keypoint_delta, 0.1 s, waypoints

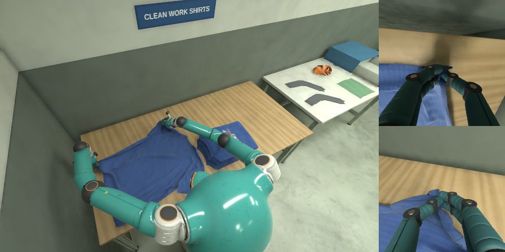R -149 1005 886, -58 61 54, 68 0 73, 0, tips 0 -5 146, 12 1 147, -12 6 147. L -539 1021 539, -9 98 16, -47 -19 86, 0, tips 0 7 146, 12 -4 148, -12 -5 147. Base. Camera 1099, 3 76 65, 100 -4 0

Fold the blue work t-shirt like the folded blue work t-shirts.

R493515516496493501496493501t500529481i500478487m500476487 L498503502498500503498500504t500470481i500526485m500522488 B499500500
